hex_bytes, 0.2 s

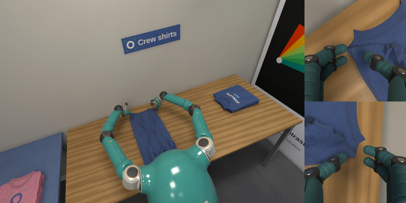R -116 1122 1167, -47 82 33, -34 -51 79, 28, tips 0 -23 146, 12 22 147, -12 22 147. L -345 1121 1090, 15 83 54, 94 6 -34, 28, tips 0 24 145, 12 -22 146, -12 -22 146. Base. Camera 1185, -8 67 74, 99 11 0

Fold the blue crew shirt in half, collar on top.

7EB80C82C7EC7E2CBDC708008008008008008008008008008157F883B839802809C6B800800800800800800800800800800800800
